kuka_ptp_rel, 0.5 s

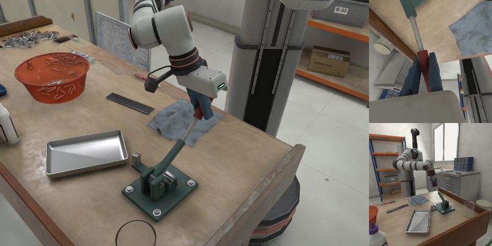R joints -2 68 91 -94 85 55, 369 -310 160, 6 32 -95, -82 -53 -23, 21. Torso joints 780. Camera 946 -401 578, -78 7 -62, 6 100 4

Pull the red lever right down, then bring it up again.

PTP_REL {A1 14.97, A2 -8.29, A3 -12.75, A4 -4.25, A5 17.81, A6 -4.68}
GRIP(42.5)
